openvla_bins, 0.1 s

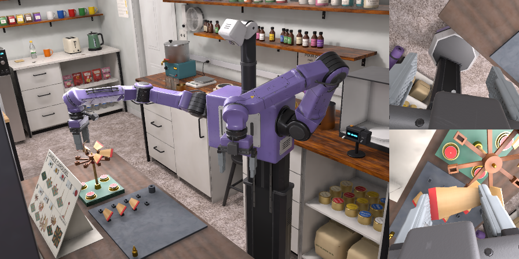R -493 62 1765, 7 93 37, 17 -38 91, 63. L 141 135 1313, 7 92 38, -91 -10 40, 94. Base. Camera 987, -7 -92 -38

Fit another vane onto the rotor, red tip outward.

128 136 132 128 128 128 140 128 128 128 128 128 128 255 128 128 128
